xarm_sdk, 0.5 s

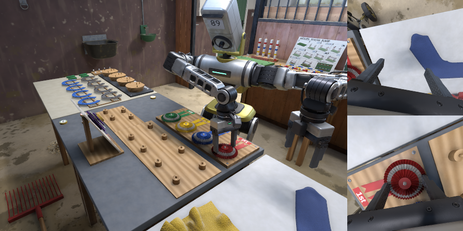R 393 179 42, 6 11 -99, 89 -45 0, 75. L 412 429 131, 1 0 -100, 65 76 1, 95. Base. Camera 1080 432 537, -72 -53 -45, -59 81 0
right.set_servo_cartesian([392.7, 178.9, 42.1, 179.7, -7.3, 63.2])
right.set_gripper_position(580)
left.set_servo_cartesian([411.5, 429.3, 130.8, 179.7, 0.2, 139.6])
left.set_gripper_position(734)
base.move(0.0, 0.0, 0.0)

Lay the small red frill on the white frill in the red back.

right.set_servo_cartesian([393.8, 174.3, 68.7, 179.7, -7.3, 63.2])
right.set_gripper_position(549)
left.set_servo_cartesian([411.6, 429.3, 130.8, 179.7, 0.2, 139.6])
base.move(0.0, -0.1, 0.0)
